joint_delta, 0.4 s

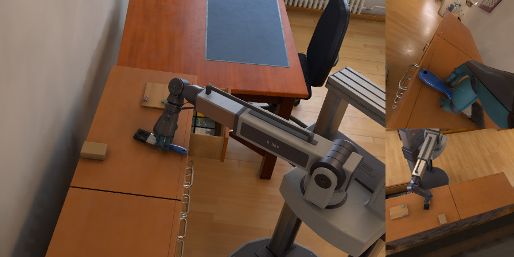R joints 76 87 153 37 -96 -103, 294 -549 16, 2 1 -100, 89 46 2, 39, tips 15 19 122, 24 73 123, 6 73 123, -9 31 78, -18 32 70. Torso joints 694. Camera 1129 422 1360, -50 -51 -70, -76 64 9

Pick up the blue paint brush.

R500496501500503497501t500502500i500501501m501501500r500500500l500500501
